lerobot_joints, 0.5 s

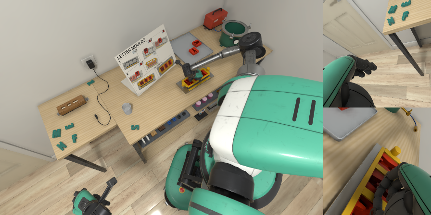R joints 34 94 -62 116 57 -91 151, 275 -521 829, 1 -2 -100, -48 -87 2, 0, tips 17 40 105, 20 50 106, 7 44 64, -10 42 57, -22 42 51. L joints 14 41 8 122 40 -91 16, 468 334 970, 0 0 -100, -100 0 0, 96, tips 15 12 123, 21 -106 124, 4 -106 125, -13 -107 122, -28 -104 102. Torso joints 274. Base. Camera 210 215 1713, 19 -44 -88, -93 -37 -1
{"right_j1.pos": 34.3, "right_j2.pos": 94.3, "right_j3.pos": -62.2, "right_j4.pos": 115.7, "right_j5.pos": 56.5, "right_j6.pos": -90.6, "right_j7.pos": 151.2, "right_grip.pos": 0, "right_thumb_x.pos": 17.5, "right_thumb_y.pos": 40.3, "right_thumb_z.pos": 104.8, "right_index_x.pos": 19.7, "right_index_y.pos": 50.3, "right_index_z.pos": 105.8, "right_middle_x.pos": 6.8, "right_middle_y.pos": 44.4, "right_middle_z.pos": 63.9, "right_ring_x.pos": -9.6, "right_ring_y.pos": 42.3, "right_ring_z.pos": 56.7, "right_little_x.pos": -21.9, "right_little_y.pos": 41.7, "right_little_z.pos": 51.4, "left_j1.pos": 14.1, "left_j2.pos": 41.5, "left_j3.pos": 7.5, "left_j4.pos": 122.4, "left_j5.pos": 39.6, "left_j6.pos": -91.2, "left_j7.pos": 15.6, "left_grip.pos": 100, "left_thumb_x.pos": 15.1, "left_thumb_y.pos": 12.0, "left_thumb_z.pos": 123.1, "left_index_x.pos": 21.1, "left_index_y.pos": -105.7, "left_index_z.pos": 124.2, "left_middle_x.pos": 4.0, "left_middle_y.pos": -106.2, "left_middle_z.pos": 125.3, "left_ring_x.pos": -12.5, "left_ring_y.pos": -106.9, "left_ring_z.pos": 121.5, "left_little_x.pos": -28.1, "left_little_y.pos": -104.4, "left_little_z.pos": 102.2, "t1.pos": 273.8, "forward.pos": 0.0, "left.pos": 0.0, "turn_left.pos": 0.0}

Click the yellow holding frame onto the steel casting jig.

{"right_j1.pos": 36.0, "right_j2.pos": 98.0, "right_j3.pos": -60.0, "right_j4.pos": 119.0, "right_j5.pos": 60.2, "right_j6.pos": -92.8, "right_j7.pos": 148.7, "right_grip.pos": 13, "right_thumb_x.pos": 16.9, "right_thumb_y.pos": 25.6, "right_thumb_z.pos": 107.2, "right_index_x.pos": 17.0, "right_index_y.pos": 68.7, "right_index_z.pos": 107.8, "right_middle_x.pos": 5.8, "right_middle_y.pos": 44.4, "right_middle_z.pos": 70.1, "right_ring_x.pos": -10.3, "right_ring_y.pos": 40.8, "right_ring_z.pos": 64.4, "right_little_x.pos": -20.9, "right_little_y.pos": 39.9, "right_little_z.pos": 58.1, "left_j1.pos": 14.0, "left_j2.pos": 41.5, "left_j3.pos": 7.7, "left_j4.pos": 122.5, "left_j5.pos": 39.7, "left_j6.pos": -91.3, "left_j7.pos": 15.6, "left_grip.pos": 100, "left_thumb_x.pos": 15.0, "left_thumb_y.pos": 12.0, "left_thumb_z.pos": 123.1, "left_index_x.pos": 21.1, "left_index_y.pos": -105.7, "left_index_z.pos": 124.2, "left_middle_x.pos": 4.0, "left_middle_y.pos": -106.2, "left_middle_z.pos": 125.3, "left_ring_x.pos": -12.6, "left_ring_y.pos": -106.9, "left_ring_z.pos": 121.5, "left_little_x.pos": -28.1, "left_little_y.pos": -104.4, "left_little_z.pos": 102.2, "t1.pos": 273.6, "forward.pos": 0.0, "left.pos": 0.1, "turn_left.pos": 0.0}
